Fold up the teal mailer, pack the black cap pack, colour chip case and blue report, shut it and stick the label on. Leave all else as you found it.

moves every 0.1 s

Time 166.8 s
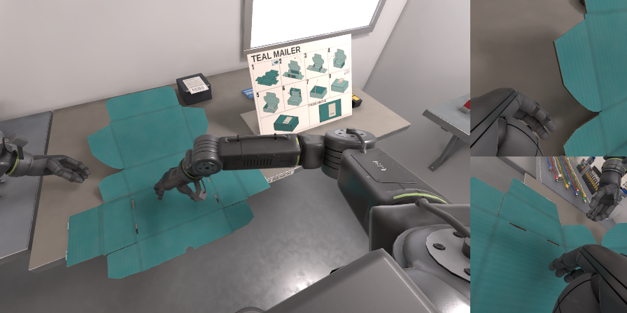C549 R457636330499600500400499508080t513490603i518589604m504590605r490591603l476588586e555587326 L392626341573565481518453413028t513481604i518440605m503440605r489440602l477438592e386575258

hold
hold
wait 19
R501507503 L508505507497501502500
R501514506 L515511514494502503500
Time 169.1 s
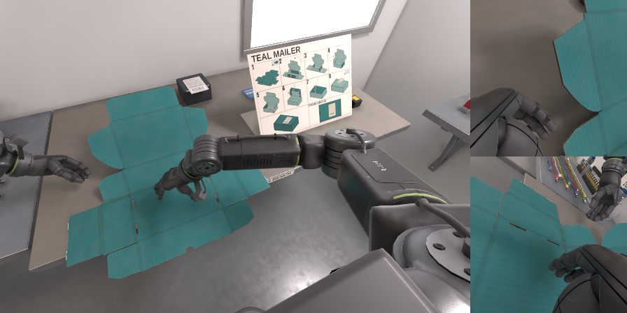C549 R457636330499600501400499508080t513490603i518589604m504590605r490591603l476588586e555587326 L392626341573565480518453414028t513481604i518440605m503440605r489440602l477438592e387576259

R501519507 L522518512494503503500
R501518506 L525520503t500499500i500501500m500501500r500501500l500502500
R501515502500500500500 L524519495t500495500i500502500
R500513499 L519515491t500498500m500502500r500502500
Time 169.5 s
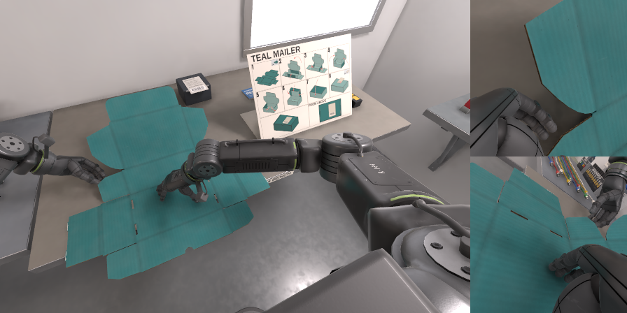C549 R456642332498600500400498508080t513489603i518589604m505589605r490591603l476588586e554589325 L399633343571566475517449416026t513480604i518441605m503441605r489440602l477439592e391578263

R501513499m499500501 L513511494t500495499i500502500r500503500l500503500
Rm499500501 L507508497500499499500t501486496i500508498m500505499r500505500l500505500
L503504500t500497500i500504500m500504500
Rm499501502 L501501500501499499500t500497500i500502500m500502500r500505500l500504500
